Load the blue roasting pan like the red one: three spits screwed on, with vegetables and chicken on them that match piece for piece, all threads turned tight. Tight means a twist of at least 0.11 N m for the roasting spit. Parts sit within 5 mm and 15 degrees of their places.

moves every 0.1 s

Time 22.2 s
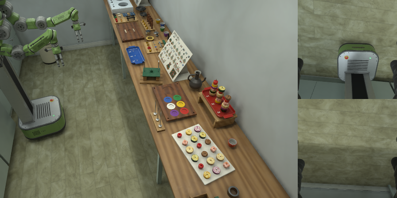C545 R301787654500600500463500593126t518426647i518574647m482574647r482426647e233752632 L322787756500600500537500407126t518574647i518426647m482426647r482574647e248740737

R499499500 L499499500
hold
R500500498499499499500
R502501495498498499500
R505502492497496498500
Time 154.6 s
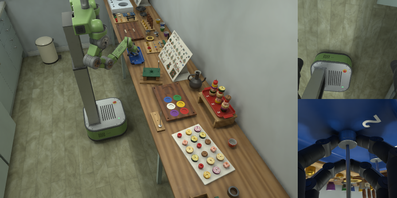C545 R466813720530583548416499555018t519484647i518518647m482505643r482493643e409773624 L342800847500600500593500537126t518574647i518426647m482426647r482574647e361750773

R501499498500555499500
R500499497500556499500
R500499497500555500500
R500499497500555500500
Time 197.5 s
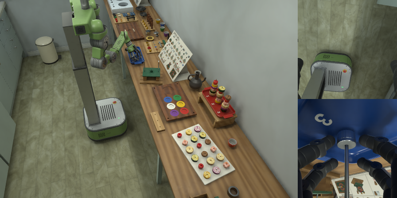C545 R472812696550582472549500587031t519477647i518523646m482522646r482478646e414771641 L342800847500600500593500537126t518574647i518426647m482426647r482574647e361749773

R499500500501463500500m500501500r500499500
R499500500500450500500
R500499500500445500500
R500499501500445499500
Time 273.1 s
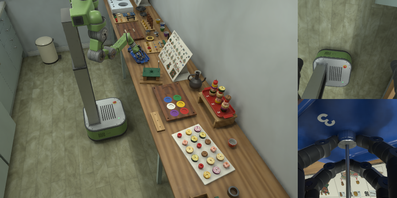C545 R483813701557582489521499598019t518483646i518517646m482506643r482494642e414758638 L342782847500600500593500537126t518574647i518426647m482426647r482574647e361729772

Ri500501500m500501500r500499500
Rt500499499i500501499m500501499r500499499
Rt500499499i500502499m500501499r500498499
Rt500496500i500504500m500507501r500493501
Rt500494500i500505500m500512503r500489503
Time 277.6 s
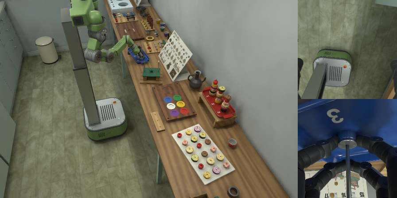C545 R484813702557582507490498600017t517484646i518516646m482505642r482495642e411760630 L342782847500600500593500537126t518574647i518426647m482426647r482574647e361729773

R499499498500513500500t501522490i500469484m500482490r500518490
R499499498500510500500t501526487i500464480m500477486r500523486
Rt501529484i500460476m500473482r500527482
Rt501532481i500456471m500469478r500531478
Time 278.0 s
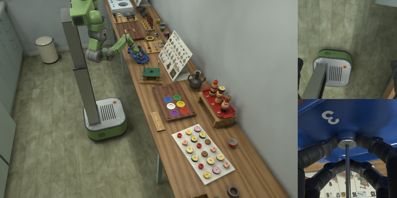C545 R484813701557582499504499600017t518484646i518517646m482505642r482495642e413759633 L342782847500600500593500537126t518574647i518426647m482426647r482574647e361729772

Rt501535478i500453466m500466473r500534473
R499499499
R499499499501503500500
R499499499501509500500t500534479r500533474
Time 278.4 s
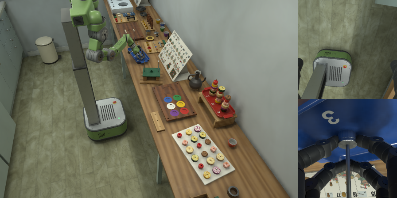C545 R484813701557582498505499600017t518484646i518517646m482505642r482495642e413759634 L342782847500600500593500537126t518574647i518426647m482426647r482574647e361729772

R499499499501513500500
R499499499500513500500
R499498499500510500500
hold
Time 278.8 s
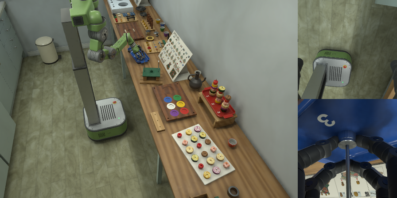C545 R483813701556582488522499598017t518484646i518516646m482505642r482495642e415758638 L342782847500600500593500537126t518574647i518426647m482426647r482574647e361729772

hold
hold
Rt501519491i500473487m500481489r500519489
Rt500499500i500499500m500499500r500501500
Ri500501500m500501500r500499500
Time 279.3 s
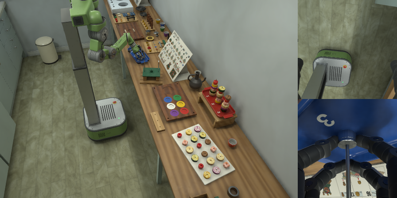C545 R484813701556582488523499597019t518483646i518517646m482505642r482495642e415758639 L342782847500600500593500537126t518574647i518426647m482426647r482574647e361729772

R499499499t500499500i500501500m500501500r500499500
Rt500500499i500501499m500501499r500499499
Rt500499499i500502499m500501499r500498499
Rt500495500i500505500m500510502r500490502
Rt500494500m500513503r500488503
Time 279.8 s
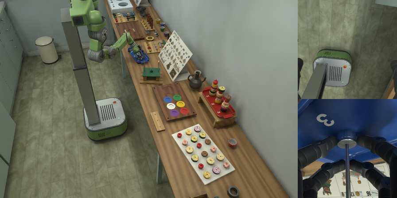C545 R483813701556582488523498597027t518479646i518521646m482510642r482490642e415757639 L342782847500600500593500537126t518574647i518426647m482426647r482574647e361729772

Rt500496501i500502501m500512504r500488504
Rt500500501m500508502
Rr500495501
hold
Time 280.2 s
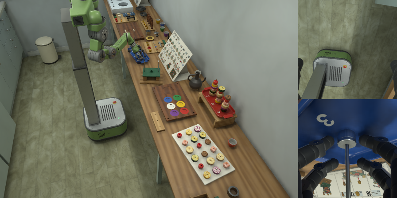C545 R483813701556582488523499597032t518476647i518523647m482522646r482478646e415757639 L342782847500600500593500537126t518574647i518426647m482426647r482574647e361729772

Rt501501500m500501501
hold
hold
R500500499500492500500
R500500499500483500500
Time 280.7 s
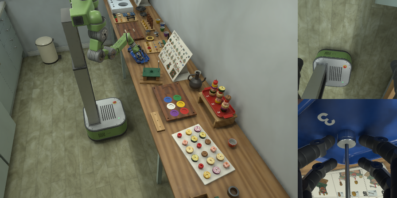C545 R483813701557582490519499598031t519477647i518523647m482523647r482477646e414758638 L342782847500600500593500537126t518574647i518426647m482426647r482574647e361729772

R500500499501473501500
R500500500501467500500
R500500499500470499500
R500500499500478499500t500503500i500497500m500496500r500502501
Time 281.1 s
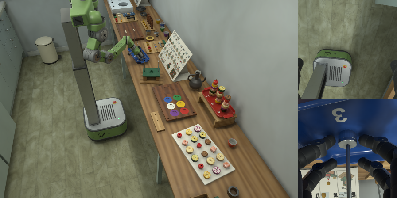C545 R483813702555582516473499596030t519477647i518523647m482523647r482477646e410760626 L341781846500600500593500537126t518574647i518426647m482426647r482574647e361729772

R501500500500488500500t500508500i500492500m500494500r500507501
Rt500505500i500495500m500494500r500511500
Rt500505500i500500499m500494500r500506500
R500500499501500500500t500502499i500498499m500498499r500501499
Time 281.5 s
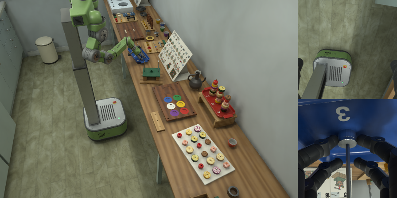C545 R483813702553582520467499594023t519482647i518520647m482516647r482485647e409760625 L341782847500600500593500537126t518574647i518426647m482426647r482574647e361729773

Rt500506497i500491497m500493497r500505497
Rt500510496i500484495m500488495r500511495
Rt500512495i500481493m500486494r500514494
Rt500508497i500487496m500495498r500505498
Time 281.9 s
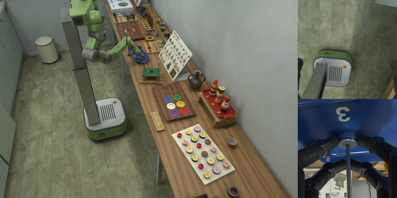C545 R483813702553582520467498594020t519483646i518518646m482506643r482493643e409760624 L342782847500600500593500537126t518574647i518426647m482426647r482574647e361729772

Rt500505499i500492498m500503502r500497502
hold
hold
Rt500506498m500501500
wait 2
R501500500
R501501500
Ri500491497r500501499
Rt500508498i500489497m500498499r500503499
Rt500509497i500487496m500496498r500504498
Rt500510496i500486495m500495498r500505498
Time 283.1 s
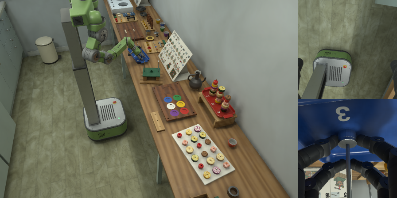C545 R483813702553582520467498594020t519482647i518518647m482507643r482493643e409760625 L341782847500600500593500537126t518574647i518426647m482426647r482574647e361729773

Rt500519492i500474488m500484492r500515492
Rt500530483i500459475m500471480r500529480
Rt500536478i500452466m500465472r500535472
hold
Ri500452466m500465474
Rr500535474
R501499500500503500500
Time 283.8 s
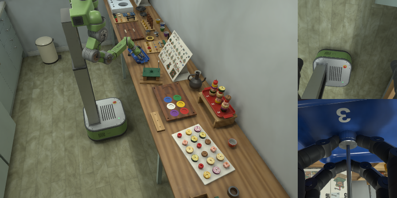C545 R483813702553582520467499594017t519485645i518518646m482505642r482495641e409760624 L341782847500600500593500537126t518574647i518426647m482426647r482574647e361729773

R501499500501508500500
R501499500501512500500
R502499500500513500500
R502499500500510499500
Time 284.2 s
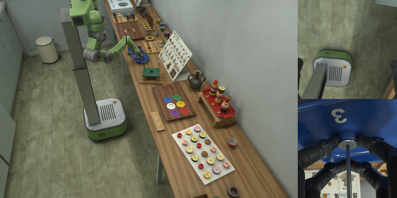C545 R483813702555583512481499598017t519484645i518517646m482505642r482496642e410760628 L341782847500600500593500537126t518574647i518426647m482426647r482574647e361729773

R501499500501505499500
hold
R502499500
hold
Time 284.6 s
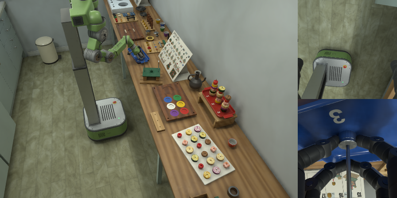C545 R483813702556582510485499599017t519484645i518517646m482505642r482496642e410760628 L341782847500600500593500537126t518574647i518426647m482426647r482574647e361729772

R502499500500504500500
R502499500500509500500
R502499499501512500500
R502499499501513500500
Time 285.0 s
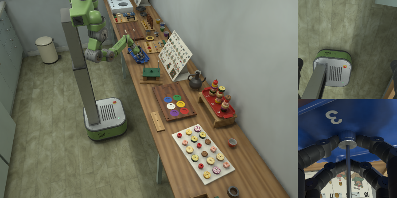C545 R483813702557582504495499600017t518484645i518517646m482505642r482496642e412759631 L341782847500600500593500537126t518574647i518426647m482426647r482574647e361729773

R502499499500511500500
hold
hold
R501499499501501499500
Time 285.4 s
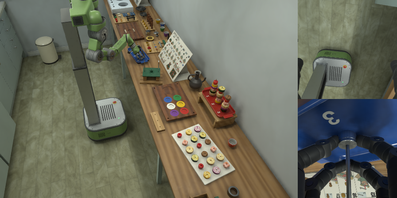C545 R483813701557582499504499600017t518484646i518517646m482505642r482496642e413759633 L341782847500600500593500537126t518574647i518426647m482426647r482574647e361729772

hold
hold
R501499499500506500500
R501499499500512500500
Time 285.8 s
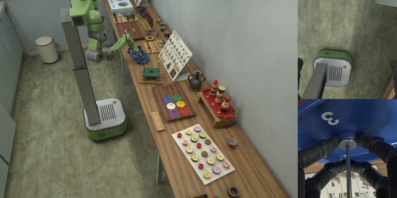C545 R483813701557582497507498600017t518484645i518517646m482505642r482496642e413759634 L341782847500600500593500537126t518574647i518426647m482426647r482574647e361729772

R501499499500514500500
R501499499500512500500
R500499499500507500500
R500499500501503500500
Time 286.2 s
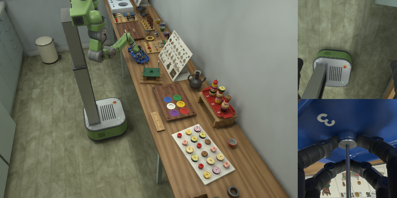C545 R484813701556582488523499597017t518484646i518517645m482505642r482496642e415757639 L342782847500600500593500537126t518574647i518426647m482426647r482574647e361729772

hold
hold
R500499499500500500500
hold
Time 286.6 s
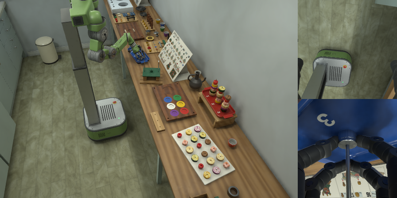C545 R484813701556582488522499597017t518484645i518517645m482505642r482496642e415757639 L342782847500600500593500537126t518574647i518426647m482426647r482574647e361729772

hold
hold
R500499499500500500500i499453467m500465473
hold
Rm500466473r500534474
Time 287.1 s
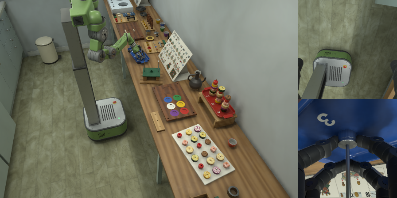C545 R484813701556582488522500598017t518484646i518517645m482505642r482495642e415757639 L342782847500600500593500537126t518574647i518426647m482426647r482574647e361729772

Rm500467473r500533474
Rt501526487i500464480m500476483r500524483
Rt500508497i500488496m500494496r500506496
Rt500499500i500500501m500504500r500496500
Rt500499500i500501500m500505500r500495500
Rt500499500i500501500m500505501r500495501
Rt500499499i500502499
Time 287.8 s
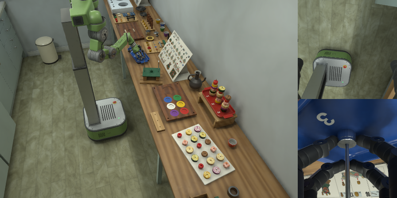C545 R484813701556582488522499598022t518481646i518519646m482510642r482491642e415757639 L342782847500600500593500537126t518574647i518426647m482426647r482574647e361729772

Rt500496500i500505500m500508502r500492502
Rt500494500i500506500m500511503r500489503
R499500499t500496501m500511503r500489503
Rr500492502
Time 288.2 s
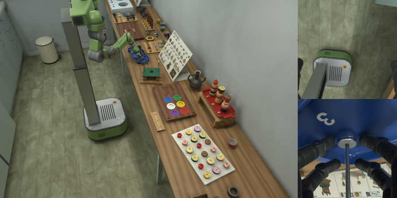C545 R484813701556582488522499597032t518476646i518524646m482520645r482480645e415757639 L342782847500600500593500537126t518574647i518426647m482426647r482574647e361729772

Rm500504501
Rt501502499i500498500m500499500r500501500
Rt501506498i500492498m500492498r500508498
Rt500506498i500491498m500491498r500509498
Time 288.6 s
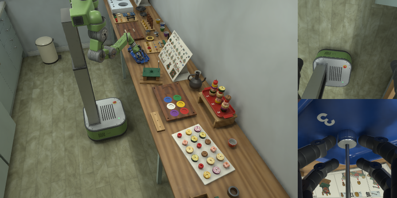C545 R484813701556582488522500597025t519480645i518521645m482519645r482481645e415757639 L342782847500600500593500537126t518574647i518426647m482426647r482574647e361729772

Rt500505499
R500499499501499500500t500495502i500504502m500507502r500493502
R499498499501496500500t500494502i500506502
R499498499501493500500t500494502m500507502r500493502
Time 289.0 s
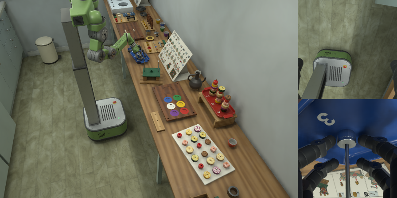C545 R483813701556582491518499598031t518477646i518523646m482522646r482478646e415758638 L342782847500600500593500537126t518574647i518426647m482426647r482574647e361729772

R499499499500494499500i500502501
Rt500498501
Ri500499500
Rt500504500i500496500m500497500r500503500
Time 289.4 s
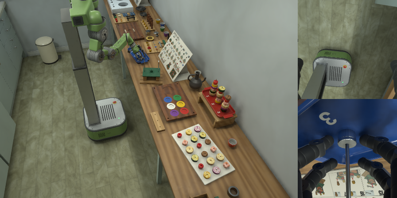C545 R483813701557582493515499599033t518475647i518524647m482523647r482477646e414758636 L342782847500600500593500537126t518574647i518426647m482426647r482574647e361729772

Rt500510499i500490499m500491500r500508500
Rt500504499i500497499m500497500r500502500
Rt500507497i500491497m500492497r500508497
Rt500510496i500486495m500488495r500512495
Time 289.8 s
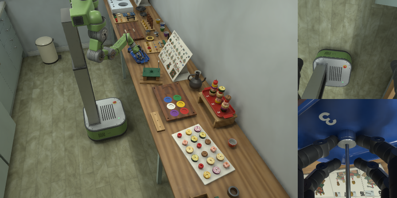C545 R483813701557582492515499599021t518482646i518518646m482515645r482484645e414758636 L342782847500600500593500537126t518574647i518426647m482426647r482574647e361729772

R500499499t500507498i500491497m500493498r500508498
Rt500504499i500493498m500499500r500501500
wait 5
R499498499
hold
hold
hold
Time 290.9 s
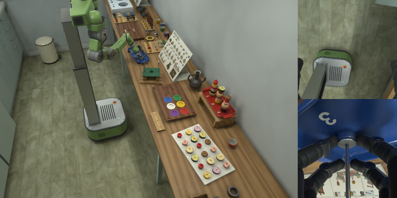C545 R483813701557582492515499599021t518481646i518518646m482511644r482488644e414758636 L342782847500600500593500537126t518574647i518426647m482426647r482574647e361729772

Rt500510497i500486495m500494498r500507498
Rt500516494i500478491m500486494r500515494
Rt500517493i500476489m500485493r500516493
Rt500518493i500474489m500487494r500513494
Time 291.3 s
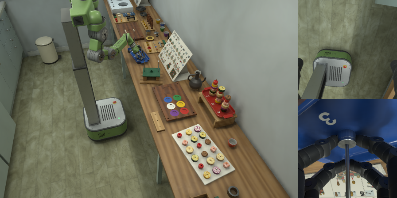C545 R483813701557582492515499599019t519483646i518517646m482506642r482495642e414758636 L342782847500600500593500537126t518574647i518426647m482426647r482574647e361729772

R500498499501504500500
R499498498501509500500
R499498498500512500500i500474488
R499498499500512501500
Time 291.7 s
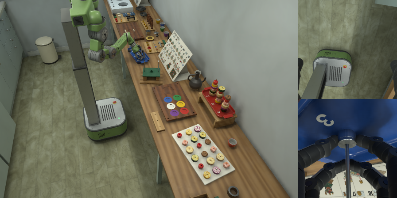C545 R483813701556582485528499596018t518483647i518517646m482506642r482495642e415757639 L342782847500600500593500537126t518574647i518426647m482426647r482574647e361729772

R499498499500509501500t500518492
Rt500522490i500470485m500483491r500517491
Rt500526487i500465481m500478487r500521487
Rt500529484i500461476m500474483r500525483
Rt501532482i500457472m500471480r500529480
Rt501534479i500454467m500467476r500533476
Rt501536478i500452465m500466474r500534474
R498496499
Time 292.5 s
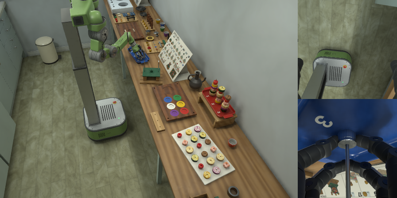C545 R483813700554582482533499595017t518484646i518516646m482504642r482495642e416756642 L342782847500600500593500537126t518574647i518426647m482426647r482574647e361729772

Rt500535478
hold
hold
R499499499500500500500
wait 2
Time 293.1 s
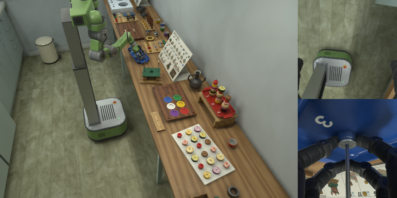C545 R483813700555582482533499595017t518484646i518516646m482504642r482495642e416756642 L342782847500600500593500537126t518574647i518426647m482426647r482574647e361729772

hold
Rt500529484i500459474m500472480r500528480
Rt500512495i500482493m500488494r500512494
Rt500499500i500500501m500501500r500499500
Rt500499500i500501500m500502500r500498500
Rt500499500i500502500m500503500r500497500
Rt500499500
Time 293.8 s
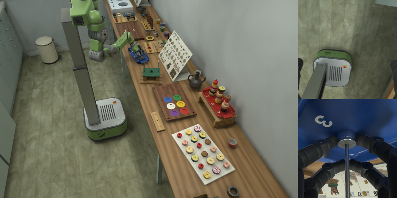C545 R483813701554582482533499595023t518481647i518519647m482507642r482492642e416756642 L342782847500600500593500537126t518574647i518426647m482426647r482574647e361729772

Rt500496500i500504500m500506501r500494501
Rt500495500i500506500m500512503r500489503
Rt500497499m500512503r500488503
Rm500510503r500491503
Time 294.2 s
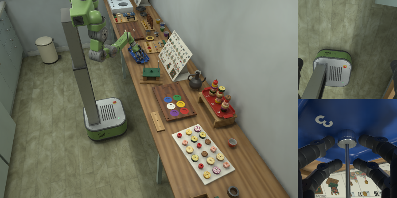C545 R483813701554582482533499594032t518476647i518524647m482518645r482483645e416756642 L342782847500600500593500537126t518574647i518426647m482426647r482574647e361729772

Rt501501500r500495502
Rr500497501
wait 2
Ri500499500r500499500
Rt500499500
R500501498501501500500m500501500
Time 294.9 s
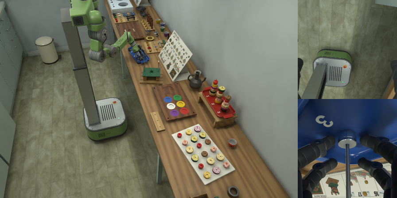C545 R483813701554582482533499594032t519477647i518524647m482523646r482477646e416756642 L342782847500600500593500537126t518574647i518426647m482426647r482574647e361729772

R500502498
hold
hold
R491492502i500499500
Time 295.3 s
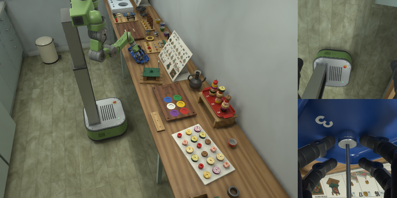C545 R483813700554582482534499594032t518477646i518524647m482524646r482477646e416756642 L342782847500600500593500537126t518574647i518426647m482426647r482574647e361729772

R480482504t500496501i500503500m500503500r500497500
R470471500t500491500i500509500m500509500r500491500
R465466490t500491500i500509500m500509500r500491500e487494484
R471466469r500493500e486504470 Le500499501
